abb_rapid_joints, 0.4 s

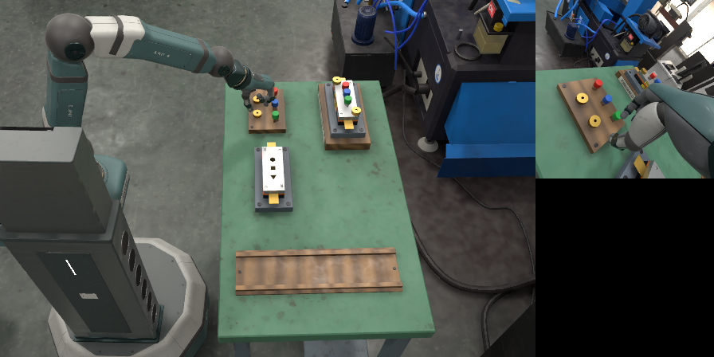R joints 65 10 114 19 0, 291 -471 98, 0 0 -100, 42 -91 0, 20, tips 15 20 124, 16 68 125, 6 43 74. Torso joints 483. Base. Camera -780 -506 1171, 60 1 -80, 2 -100 1
MoveAbsJ [65.5,10.1,114.1,18.7,-0.4], vmax, fine, tool0;
g_MoveTo 20.4;
Set_thumb [15.4,20.1,124.0];
Set_index [15.9,67.7,124.8];
Set_middle [6.0,43.3,73.6];
Set_torso [482.9];
Set_base [0.0,0.0,0.0];

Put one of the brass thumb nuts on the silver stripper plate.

MoveAbsJ [62.1,11.2,112.7,19.0,-0.2], vmax, fine, tool0;
g_MoveTo 21.6;
Set_thumb [15.4,21.4,124.2];
Set_index [15.6,72.2,125.3];
Set_middle [6.0,44.3,74.4];
